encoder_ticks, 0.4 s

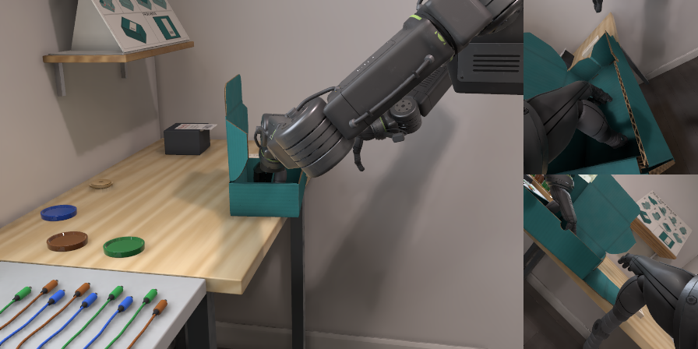R joints 23 77 -79 119 120 35 -58, 409 -262 838, 48 16 -86, 81 30 51, 81, tips 13 -31 89, 18 110 90, 3 111 91, -11 111 87, -26 105 69. L joints 46 22 -76 88 44 -47 3, 482 -36 795, 5 3 -100, -49 87 0, 68, tips 11 -3 105, 17 -81 107, 4 -86 105, -11 -90 102, -24 -88 86. Torso joints 761. Base. Camera 20 1153 1221, 37 -89 -28, -93 -37 -3
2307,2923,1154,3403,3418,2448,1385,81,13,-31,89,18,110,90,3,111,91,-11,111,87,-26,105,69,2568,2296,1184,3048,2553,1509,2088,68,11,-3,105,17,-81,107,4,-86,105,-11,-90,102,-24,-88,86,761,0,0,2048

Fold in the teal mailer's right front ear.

2206,2808,1114,3273,3258,2572,1492,81,13,-31,88,18,110,90,3,111,91,-11,111,87,-26,105,71,2561,2315,1177,3046,2575,1538,2052,54,13,-9,107,17,-79,107,4,-84,106,-10,-90,102,-24,-88,86,760,0,0,2049
